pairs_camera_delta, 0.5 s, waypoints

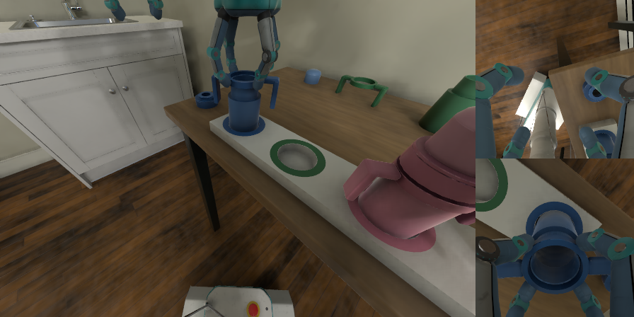R 13 -139 264, 0 71 71, -52 -61 60, 56, tips 0 -34 123, 35 0 123, 0 36 123, -35 0 123. L -204 -302 324, 0 70 71, 34 -67 66, 77, tips 0 45 123, 45 0 123, 0 -46 123, -46 0 123. Base. Camera 1003, 0 -71 -71

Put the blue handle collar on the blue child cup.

R: position x=+0 y=+15 z=+14 rotation rx=+0.1 ry=+0.0 rz=+0.0 grip=-15 thumb thumb_x=+0 thumb_y=+14 thumb_z=-4 index index_x=-20 index_y=+0 index_z=-6 middle middle_x=+0 middle_y=-21 middle_z=-6 ring ring_x=+20 ring_y=+0 ring_z=-7 | L: position x=+0 y=+0 z=+0 grip=+1 thumb thumb_x=+0 thumb_y=+0 thumb_z=+0 index index_x=+0 index_y=+0 index_z=+0 middle middle_x=+0 middle_y=+0 middle_z=+0 ring ring_x=-1 ring_y=+0 ring_z=+0 | base forward=+0 left=+0 turn_left=+0.0
